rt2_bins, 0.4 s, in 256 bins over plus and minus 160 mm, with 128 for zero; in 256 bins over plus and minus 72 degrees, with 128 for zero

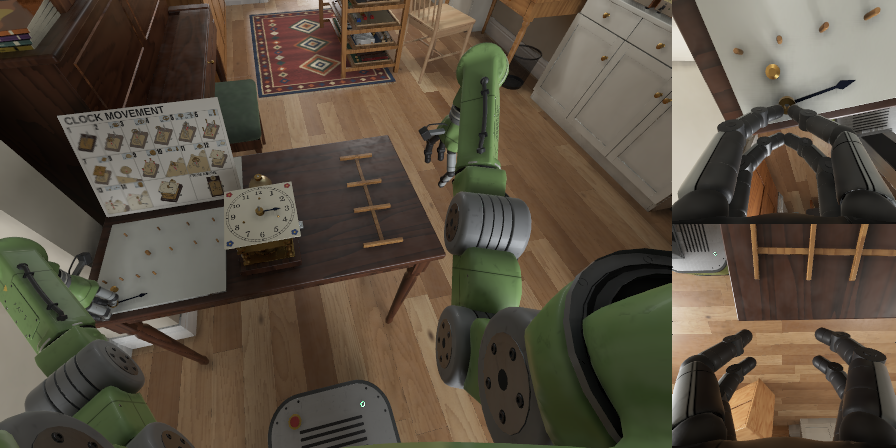R 570 -394 214, 0 0 -100, 100 0 0, 70, tips 19 -43 147, 18 43 147, -18 43 147, -18 -43 147. L 457 496 31, 0 0 -100, -26 -97 0, 3, tips 19 11 147, 18 -8 147, -18 -5 146, -18 7 146. Base. Camera 104 -15 747, 55 -12 -82, -21 -98 0

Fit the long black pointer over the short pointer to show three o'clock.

0 128 128 128 128 128 128 115 128 128 128 128 128 128 128 128 128 128 128 128 130 124 156 128 128 121 255 128 128 128 128 128 128 128 128 128 128 128 128 128 128 128
